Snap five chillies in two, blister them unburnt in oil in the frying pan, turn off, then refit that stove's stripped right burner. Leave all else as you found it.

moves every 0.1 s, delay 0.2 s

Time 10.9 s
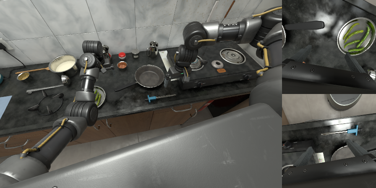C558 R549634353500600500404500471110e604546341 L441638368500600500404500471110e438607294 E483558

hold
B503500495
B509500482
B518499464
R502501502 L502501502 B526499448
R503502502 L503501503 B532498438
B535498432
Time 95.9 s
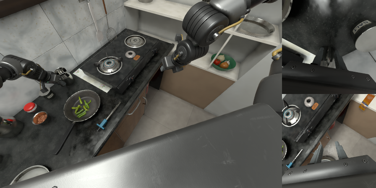C558 R531603355485587548595500530040e588508338 L358658370502594534400500505028e377565293 E483558

hold
L500499500500500500472
hold
L500500500
hold
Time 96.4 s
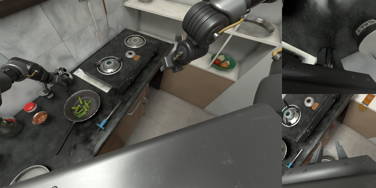C558 R531603355485587548595500530040e588508338 L359660371502594534400500504008e378566293 E483558

hold
hold
L500490500
L501478499
L502463499
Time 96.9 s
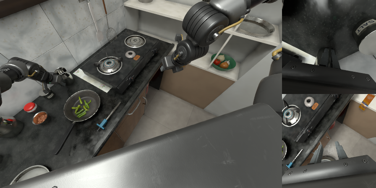C558 R531603355485587548595500530040e588508338 L358660371502594534400500504008e377565293 E483558

L505453497
L506446496
L507446496501501500500
L508451495501503500500
L509458493500506500500
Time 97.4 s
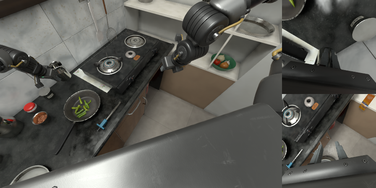C558 R531603355485587548595500530040e589508338 L360640369501594534400500504008e369548288 E483558

L511468491500509500500
L513475489500513500500
L514486486501517499500e491485488
L515493485501521499500
L516500483501523500500
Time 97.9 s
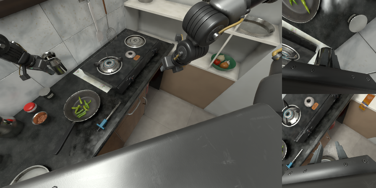C558 R531603355485587548595500530040e588508338 L366622365506594533402500520008e364537282 E483558

L517503482500524500500
L517504482500525500500
L516505482500525500500
L517505481501524499500
L517505480500524499500
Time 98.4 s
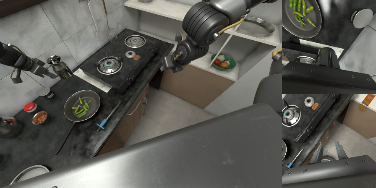C558 R531603355485587548595500530040e589508338 L374623356520594528419500558008e361535278 E483558

L516504481500525500500e497503497
L516504482500525500500e499501499
L516505481500524499500e499501499
L516506481500523499500e499502499
L513513484501520499500e501508502
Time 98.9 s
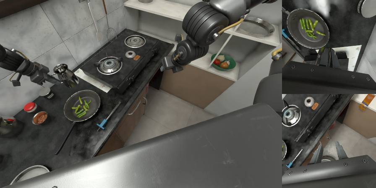C558 R531603355485587548595500530040e589508338 L382626347529594516451500587008e360535277 E483558

L509521488500515500500e502513505
L505525494500508500500e501515505
L502522499e501513504
L501514499
L501504500501500499500
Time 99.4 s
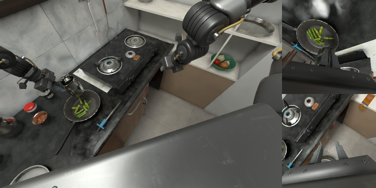C558 R531603355485587548595500530040e588508338 L387635341533594508476500597008e361541279 E483558

hold
L500498499
hold
hold
L499501506506500501500
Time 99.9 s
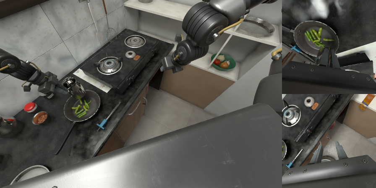C558 R531603355485587548595500530040e588508338 L387638341533594509476500597008e361542278 E483558

L499503511514500503500
L498503514520500504500
L498502514522501504500
L497501514523501505500
L497501512523500505500
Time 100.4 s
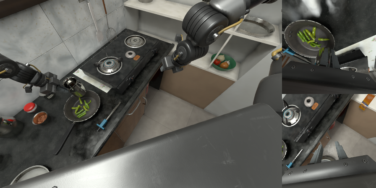C558 R531603355485587548595500530040e588508338 L386639345528592527476480595008e355545271 E483558

L498500511523500505500
L498499510523500505500e488515477
L498498508522500505500
L498498506522500504500
L499497504521500504500
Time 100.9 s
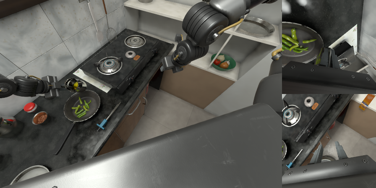C558 R531603355485587548595500530040e589508338 L385640351520577560481443580008e349552260 E483558

L499498503521500504500
L500497503520500504500
L500497502519500504500
L499497501516500504500
L499498500514500503500
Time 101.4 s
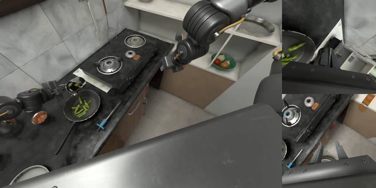C558 R531603355485587548595500530040e589507338 L385638354515553584486417555008e347564252 E483558

L500497500512500502500e504515500
L501497500510500502500
L501497499507500502500
L501498499506500501500
L500497499505500501500
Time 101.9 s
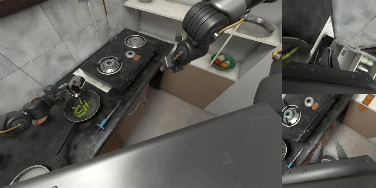C558 R531603355485587548595500530040e588508338 L384638354512535593491407536008e349572251 E483558

L500498499505500501500
L501498499505500501500
L501499499505500500500
L501498500505500500500
L501498499505500500500
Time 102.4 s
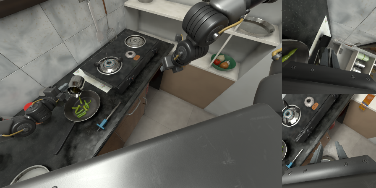C558 R531603355485587548595500530040e589508338 L384638354511527596493404528008e349576250 E483558

L501498499504500501500
hold
L500499499501500500500
hold
hold
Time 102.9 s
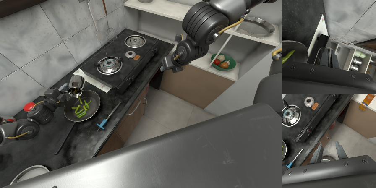C558 R531603355485587548595500530040e588508338 L385637354511522597495403522008e350578250 E483558

hold
hold
hold
hold
hold
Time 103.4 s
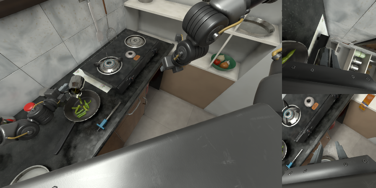C558 R531603355485587548595500530040e588508338 L384637353511522597495403522008e350578250 E483558

hold
hold
hold
L500498500502500500500
L500497500503500500500
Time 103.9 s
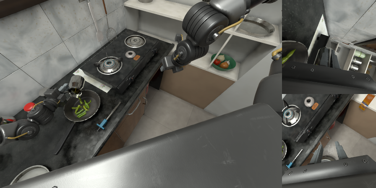C558 R531603355485587548595500530040e588508338 L384637353511522597495403522008e350578250 E483558

L501497499503500500500
L501497499502500500500
hold
hold
hold
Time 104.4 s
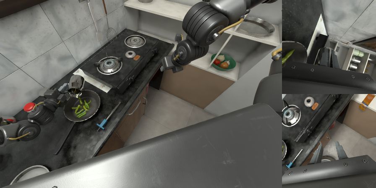C558 R531603355485587548595500530040e588508338 L385636353511518598495402519008e351580250 E483558

hold
hold
hold
hold
hold
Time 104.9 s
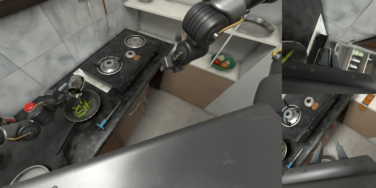C558 R531603355485587548595500530040e588508338 L385636353511518598495402519008e351580250 E483558

hold
L500498499501500500500
L500498499502500500500
L500498499
L501498500502500500500
